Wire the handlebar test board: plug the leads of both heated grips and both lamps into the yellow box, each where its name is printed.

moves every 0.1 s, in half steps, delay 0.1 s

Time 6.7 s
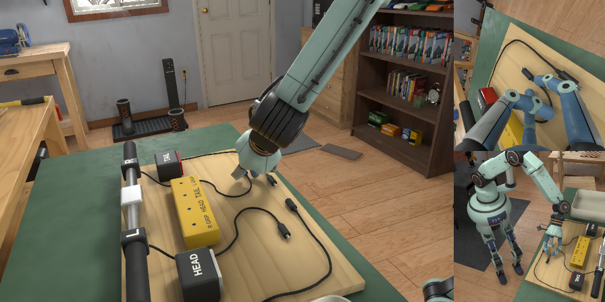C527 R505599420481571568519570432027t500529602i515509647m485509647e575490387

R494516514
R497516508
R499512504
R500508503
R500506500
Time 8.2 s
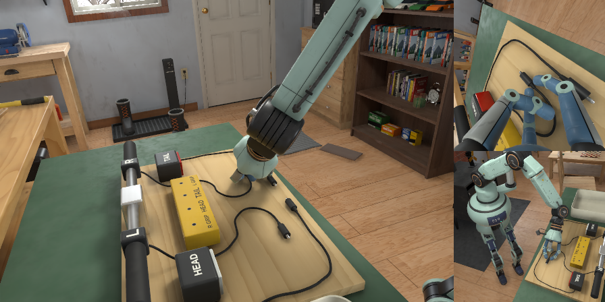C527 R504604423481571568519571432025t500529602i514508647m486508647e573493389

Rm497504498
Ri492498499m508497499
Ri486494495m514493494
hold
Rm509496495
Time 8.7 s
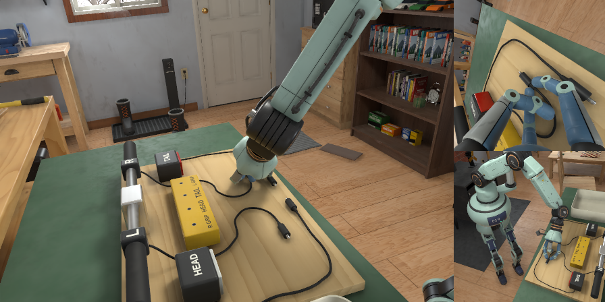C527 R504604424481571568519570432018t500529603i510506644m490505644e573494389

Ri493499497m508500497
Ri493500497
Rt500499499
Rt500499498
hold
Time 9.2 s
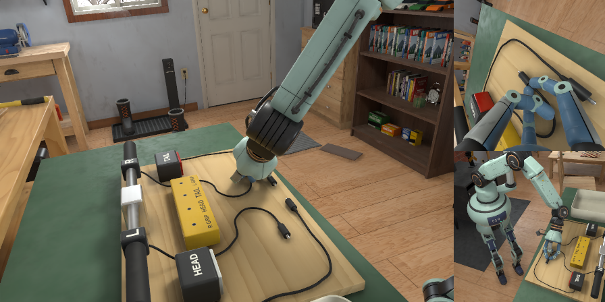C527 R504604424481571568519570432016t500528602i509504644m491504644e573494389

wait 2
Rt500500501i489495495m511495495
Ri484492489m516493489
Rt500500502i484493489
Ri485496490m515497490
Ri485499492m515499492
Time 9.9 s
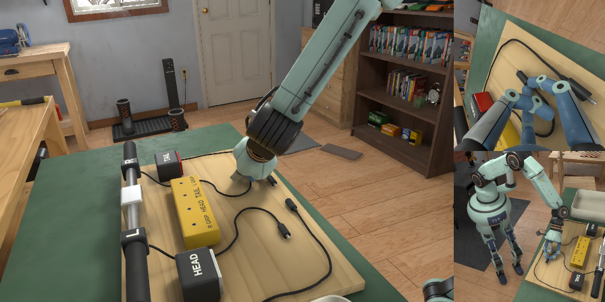C527 R504604424481571568519570432014t500528602i508499643m492499642e573494389

Rt500500498
Rt500500497
hold
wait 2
R500482497
R500464494499500501500
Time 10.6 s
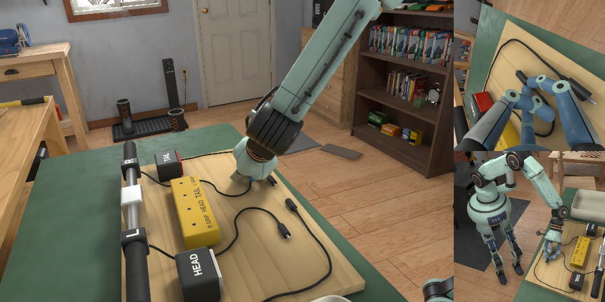C527 R504604424481571568519570432014t500528600i508499643m492499642e573494389

R497448486486506505500
R493442479473512507500
R489442472463516508500
R486448463457520511500
R485454456453522512500
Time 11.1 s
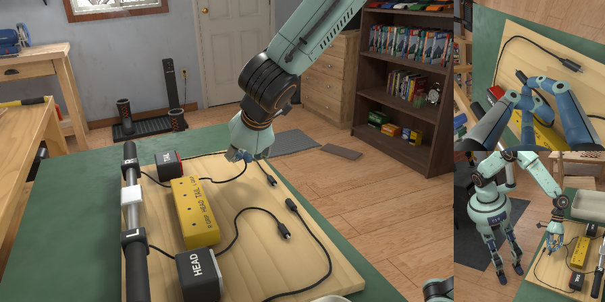C527 R502590418482583553508555417014t500528600i508499643m492499642e579483391

R484460454453520512500
R482466456453520512500
R482472456455520511500
R481476454455520511500
R482480453453520512500
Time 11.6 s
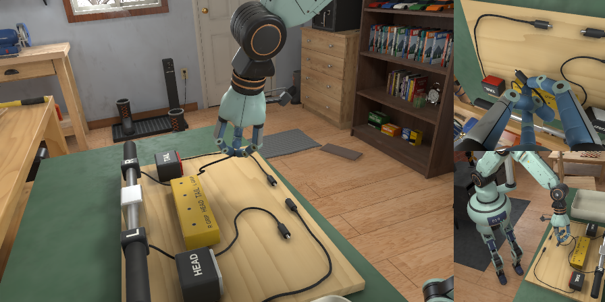C527 R498581404480596519486516402014t500528600i508500643m492499642e585476395

R482484453453520512500
R481488454452520511500
R478490454453520512500
R478494454453520512500
R479498456453520512500
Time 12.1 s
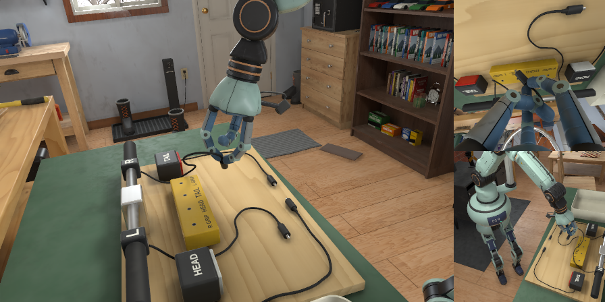C527 R492577391469594483468473409014t500528600i508500643m492499642e587474399

R477502453453520512500
R475508454453520512500
R474514456453520512500
R472516463459518512500
R474520470464516509500
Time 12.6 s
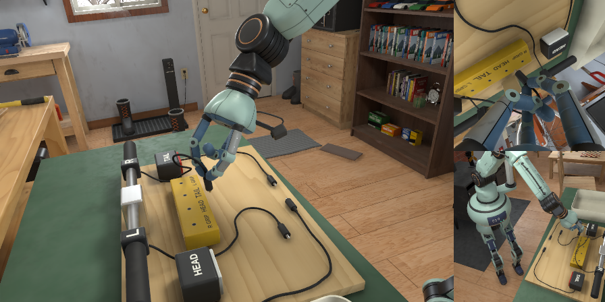C527 R486578379455578456458439433014t500528600i508500643m492499642e585477402

R476522478472512508500
R479524484477510508500
R483520488486506505500
R487516493493502501500
hold
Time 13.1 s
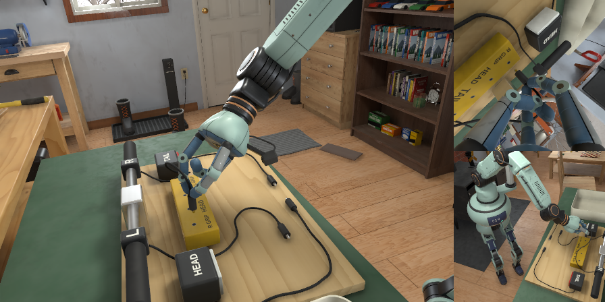C527 R479583372445563445456422455014t500528600i508500643m492499642e579484403

hold
R500500500
hold
hold
R500504500
R501508501503500500500
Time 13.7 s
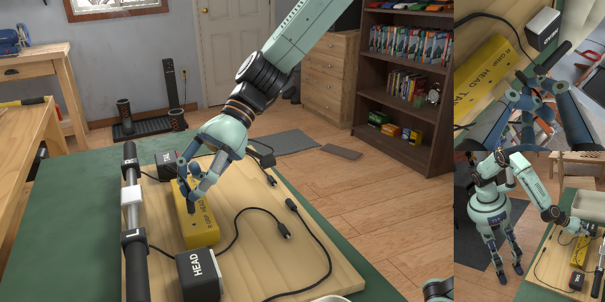C527 R479584372445562444456422456014t500528600i508500643m492499642e578486403

R501514501
R501516499
R500514500501500501500
R500510500
R500508500
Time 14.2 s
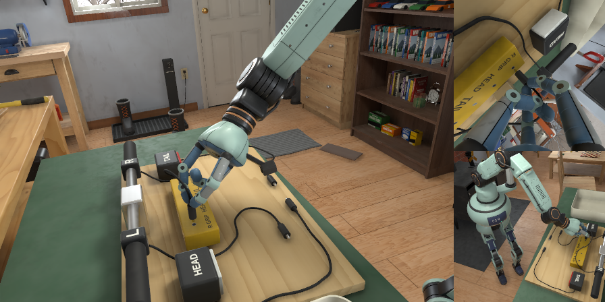C527 R479587372445563445457422454014t500528600i508500643m492499642e577487403

R500508500
R500508500501500499500
R500510500
R501512501
R503516503
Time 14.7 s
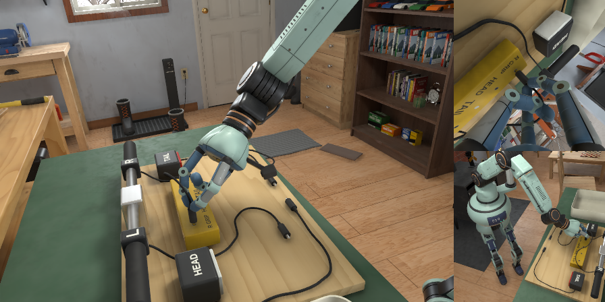C527 R479589372445563446456423454014t500528600i508501643m492500643e576489403

R503520503
R501522501
R501524501
R501526501
R503524500
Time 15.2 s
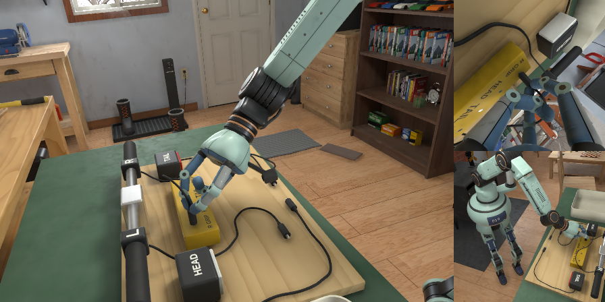C527 R479592373445563446457422454016t500528600i508506644m491505644e575490403

R500518500
Rt500500501
R499516499
R497508497t500500502
R496500496
R496494496
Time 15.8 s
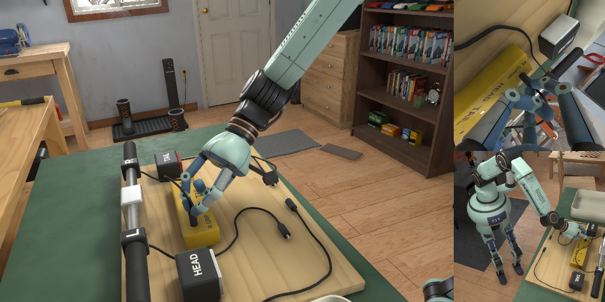C527 R480593373445563445457422454016t500528601i509506644m492505644e575491403

R497492497
R499492499
R499492499
hold
hold
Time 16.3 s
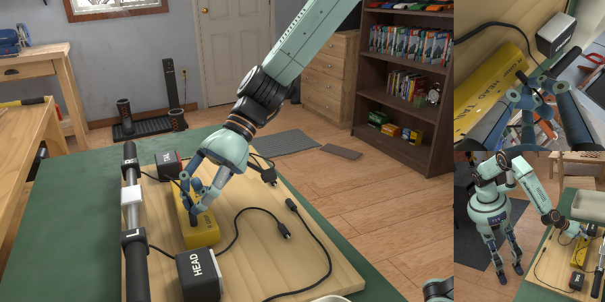C527 R479591372445564446456423454014t500528602i508500643m492499642e576489403

hold
Ri508505500m492505500
Ri508505499
Rm492505499
Ri508506502m492506502
Ri503504504m497505504
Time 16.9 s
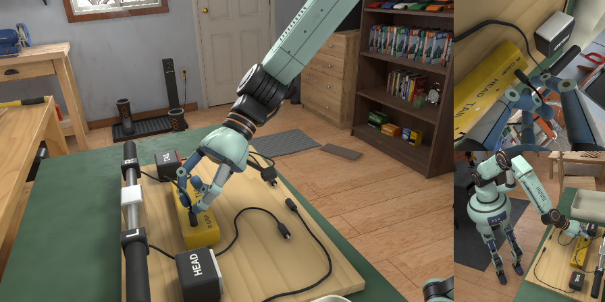C527 R479590372445564446456423454022t500528602i515503642m486503642e576489403

Rt500500498i499503503m501504503
Ri497502503m502502503
Rm502501502
hold
hold
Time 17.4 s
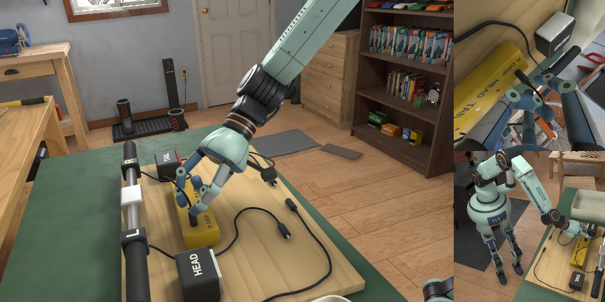C527 R479590372445564446456423454027t500528600i516509646m484508646e576489403

Rt500500501m501500500
Rt500500502
R501498501
R510488510
R519476520
R529466527497506494500
R533462529495512486500
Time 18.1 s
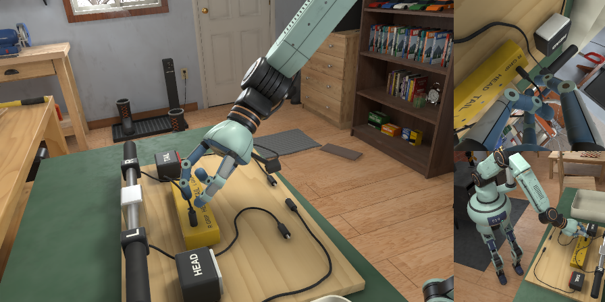C527 R482587375445564446456423454026t500528602i515509647m485509647e578486404

R534462526492520474500
R531470520491528464500
R527476516491530462500
R524480513489530460500
R522484512488532459500
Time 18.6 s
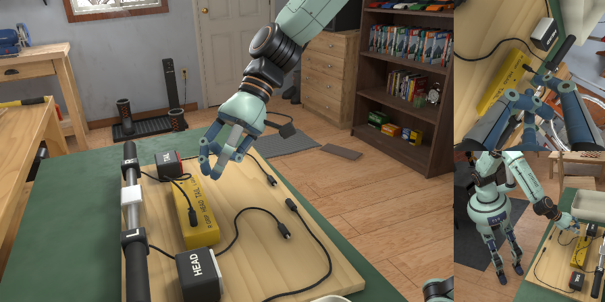C527 R490578381452574452428436473026t500528602i515509647m485509647e586476405

R521486510489534457500
R520488509491532459500
R521492507489532460500
R520496506489532460500
R520496506488532459500
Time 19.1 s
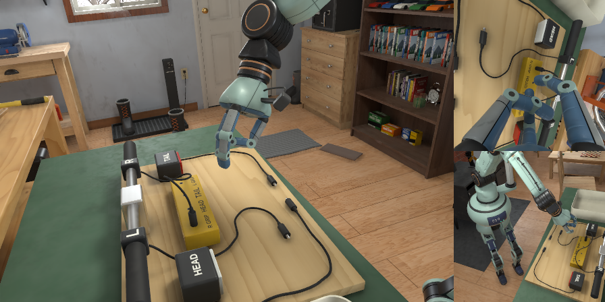C527 R497576384469584457406467505026t500528602i515509647m485509647e589473404

R518498505489532460500
R518500505489532460500
R518504505489532460500
R518508505489532460500
R518510505489532460500
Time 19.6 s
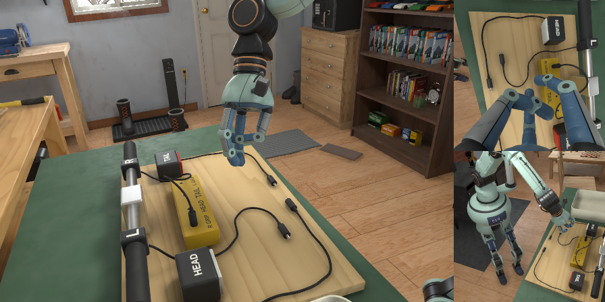C527 R503576385488588455407506536026t500528602i515509647m485509647e586476405

R518512502488532462500
R518514502488532462500
R518518502489532460500
R517522500489532460500
R518528502488532462500
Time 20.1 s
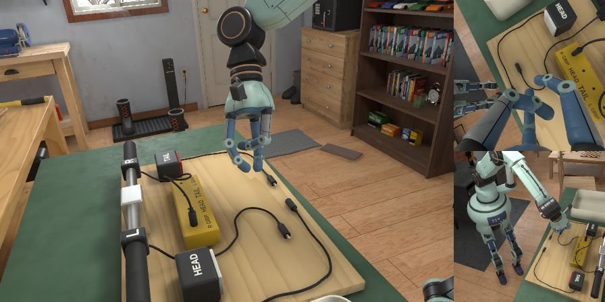C527 R508580386505585447431541559026t500528602i515509647m485509647e581483408

R518532502486532460500
R517536500488530462500
R514544500491528464500
R511546500491524470500
R508544500493518479500
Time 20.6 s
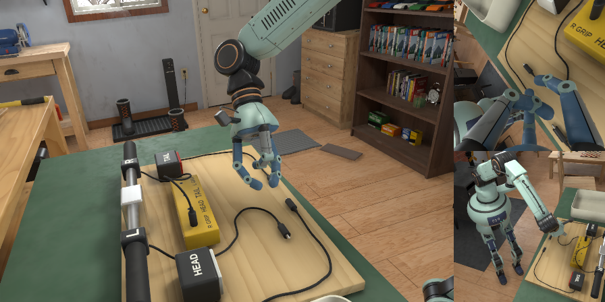C527 R513589386517575436469566568026t500528602i515509647m485509647e575493412

R506542500496514484500
R503534500497508491500
R500522500
R500512500500500500500
hold
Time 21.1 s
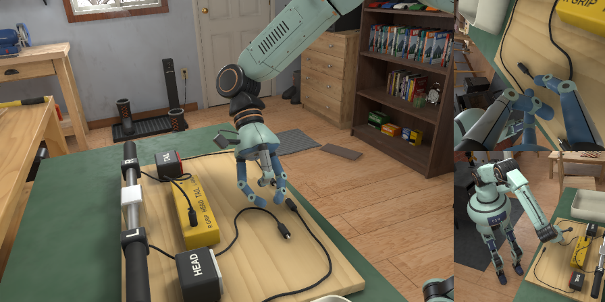C527 R514598386518571432482571568026t500528602i515509647m485509647e571501414

hold
hold
R500500494
R502500487
R505502482
R507504476500498500500
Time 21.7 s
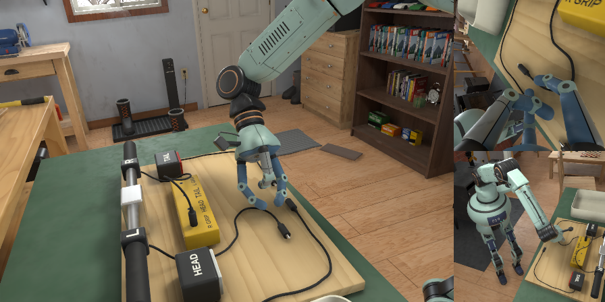C527 R514598384518571432482571568026t500528602i515509647m485509647e571501413

R507510473
R506514472
R506516477
R504514485
R502514490
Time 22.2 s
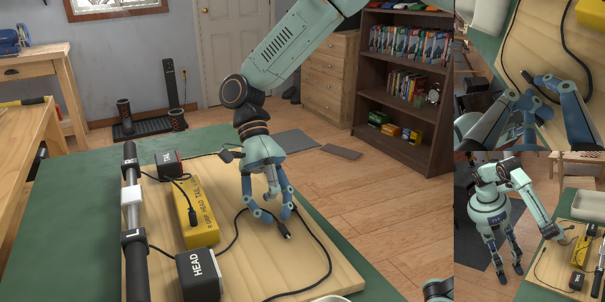C527 R516602377519571432481571568026t500528602i515509647m485509647e571501410

R500512494
R501508499
R500506500
hold
Ri499500500
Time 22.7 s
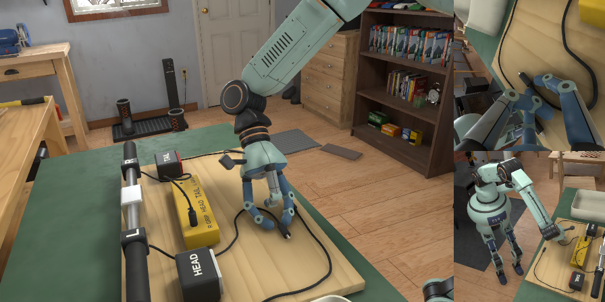C527 R517604376519571432481571568025t500528602i515508646m485508646e570502409

R500502500i499501500m500502500
Ri499502501m500503501
Ri500503501m500504501
R500502500i500504501m500505501
R500504500m500506501
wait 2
Ri491495499m509495499
Ri486492493m514493494
Ri488493494m512494494
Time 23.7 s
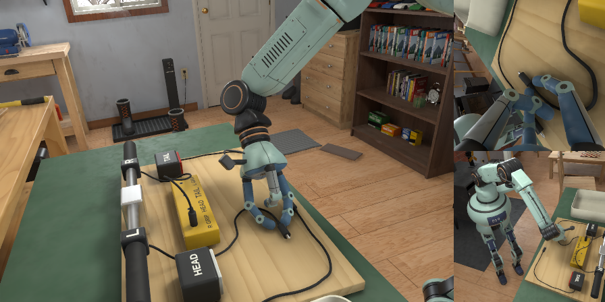C527 R517604376519571432481571568019t500528602i511506646m489506646e570502409

Ri491496495m509496495
R500500500i492499496m508499496
Ri492500497m508500497
hold
hold
hold
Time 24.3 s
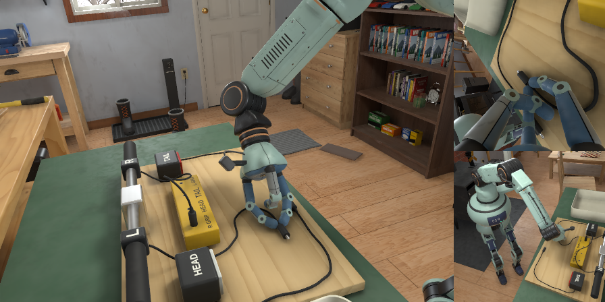C527 R517604376519571432481571568015t500528602i509503645m491503645e570502409

hold
Rt500500498i489496494m511496494
Ri484493489m517493489
hold
Ri484496491m516496491
Rt500500501i485499492m515499492
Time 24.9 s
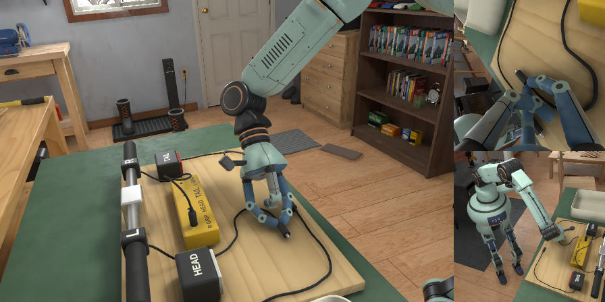C527 R517604376519571432481571568014t500528600i508499643m492499643e570502409

hold
Rt500500502m514499492
hold
hold
hold
R499482501
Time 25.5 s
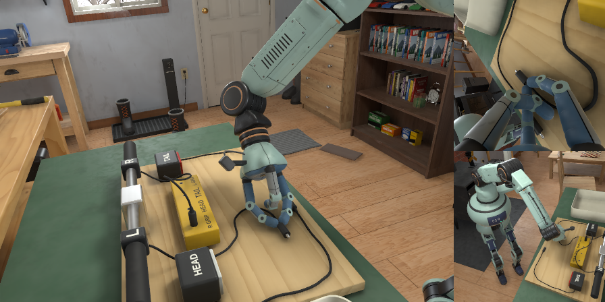C527 R517604376519571432481571568014t500528602i508499643m492499643e570502409

R496464504501498501500
R489452508504490513500
R481448512508480523500
R474448519512474533500
R467450524514472537500
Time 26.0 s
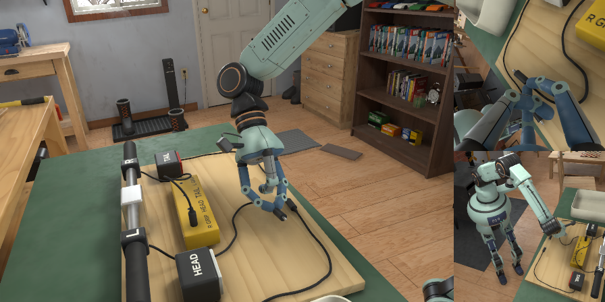C527 R514595378517575436470566569012t500528602i507499643m493500643e573496409

R464456526515470538500
R464462526514470537500
R461468526512470538500
R463472528515470538500
R463474528515472538500
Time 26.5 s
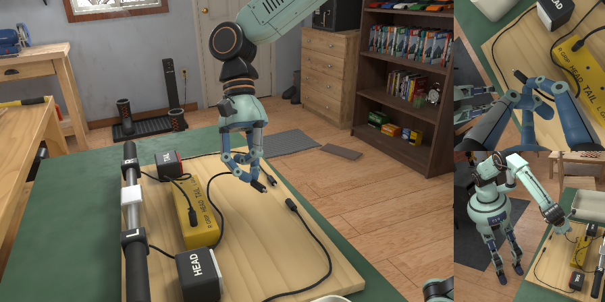C527 R504584386504586449432540561012t500528602i507499643m493500643e577488407

R463476528514472540500
R461480529514472540500
R461482529515470538500
R463484531515470538500
R463486531514472537500
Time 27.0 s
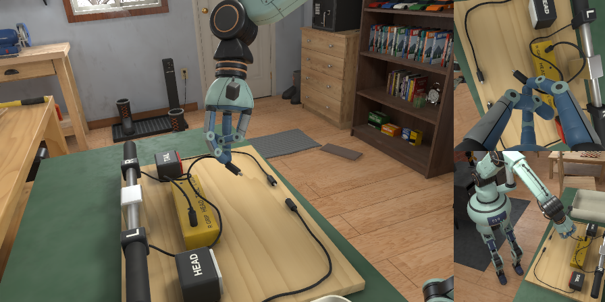C527 R494579393487590458410507544012t500528602i507499643m493500643e580484408

R464488529514472537500
R463488528514472540500
R464490526514472540500
R466494528514472540500
R466498528514470540500
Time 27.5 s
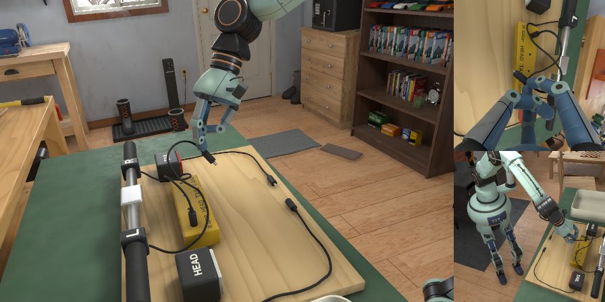C527 R482575402464585463407466513012t500528602i507499643m493500643e582482410

R466498528515470538500
R467500526515472538500
R470504524514472540500
R474510522514470540500
R476514521512470538500
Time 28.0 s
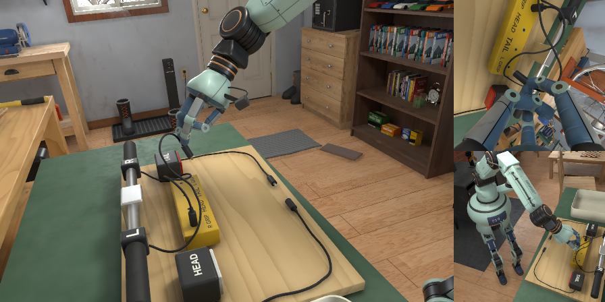C527 R472575409445574460426435483012t500528602i507499643m493500643e581485415

R483526514511476531500
R491538508510484524500
R497544503505490514500
R499542499
R503530492
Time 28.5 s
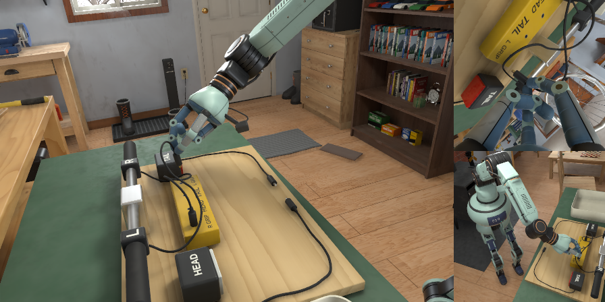C527 R468582412436562455449422464012t500528602i507499643m493500643e577493419

R504516485
R506506483
R504502487
hold
hold
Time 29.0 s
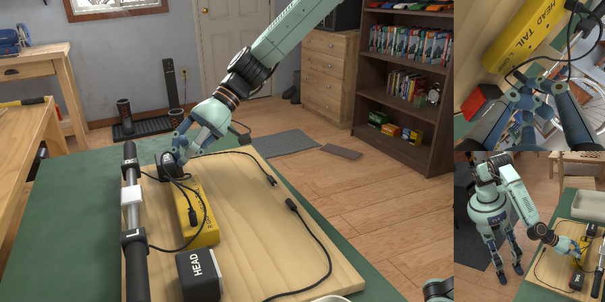C527 R469587409436562454450422463012t500528602i507499643m493500643e576494418

R500500500
hold
R500500500499500501500
R503502500493500507500
R504506501489500511500
R503506500484500512500
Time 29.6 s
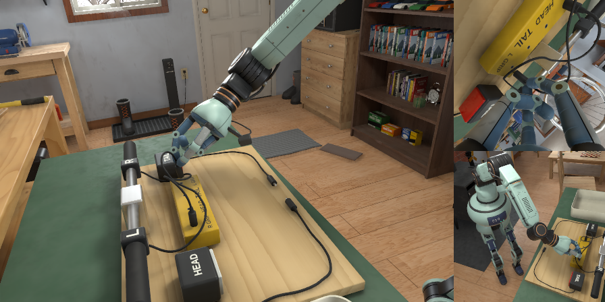C527 R469587408435560453451420465012t500528602i507499643m493500643e576495419

R500504500487500513500
R501506501491500508500
R501508501
R500508500
R500508500
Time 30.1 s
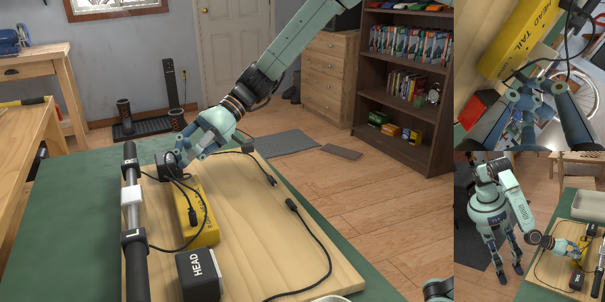C527 R470588408430550448458413473012t500528602i507499643m493500643e575498421

R501512501
R503516503
R503518503
R503522503
R501524501501500499500
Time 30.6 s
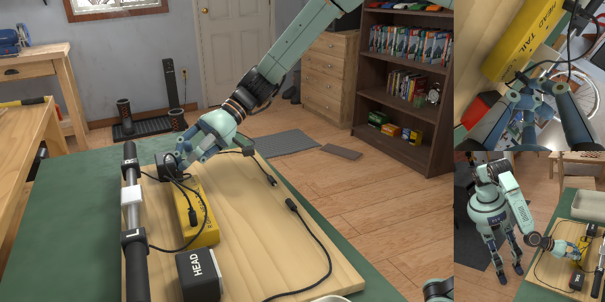C527 R470590409430549448459413473013t500528602i507503644m493503643e574499422

R501524499t500500498
R501522499t500500499i487491491m513492491
R500520500m513491491
Rt500500501
R499514499
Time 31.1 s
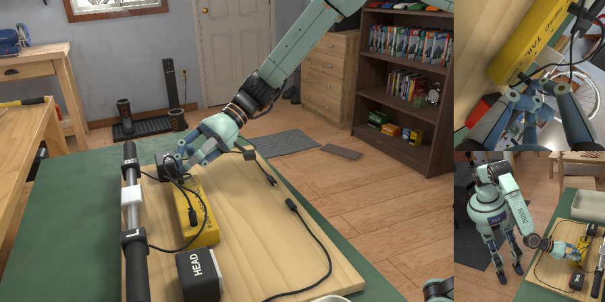C527 R471592409430549448459413473016t500528601i507507644m493507644e574501422

R497506497t500500501
R496498496
R496494496
R497492497
R499492499
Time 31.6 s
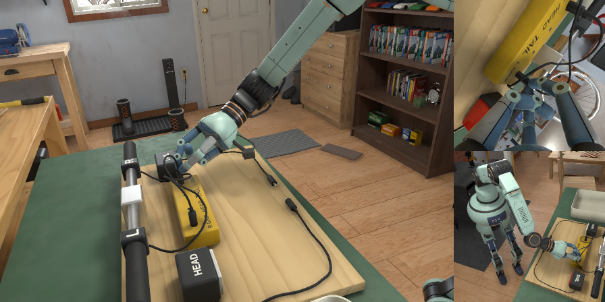C527 R470591409430549448459413473012t500528602i507502643m493502643e574500422

R499492499
hold
hold
hold
Ri510506501m491505501
R501498501i508505500m492505500
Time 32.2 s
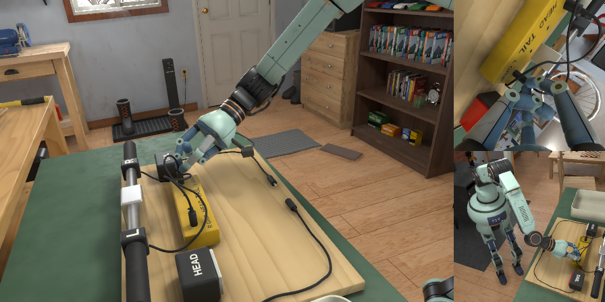C527 R470590408430550448458413473012t500528602i507498642m493498642e574499421

Ri508505499m492505499
Rt500500498i508507503m492507503
Ri504505504m497506504
Ri500504504m500504504
Ri498502502
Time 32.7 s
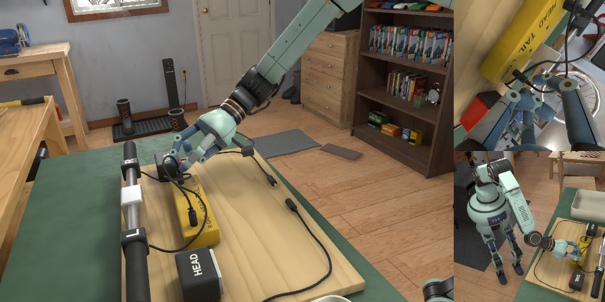C527 R470590409430550448458413473028t500528601i517506644m483507644e574499421

hold
Rt500500501m501500500
hold
Rt500500502
hold
R501498501
R513490510
R525482517
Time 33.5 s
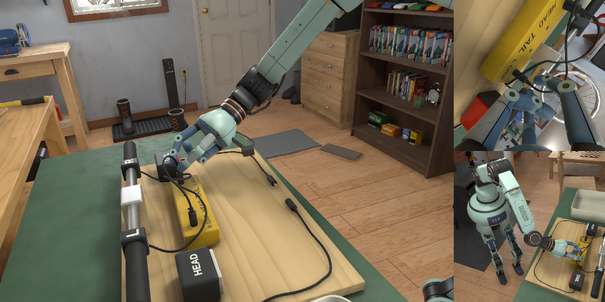C527 R470590409430550448458413473026t500528603i516508646m484508646e575499421

R535472525497504494500
R542468529495508486500
R542470526492516474500
R538474522488524464500
R534478517485526459500
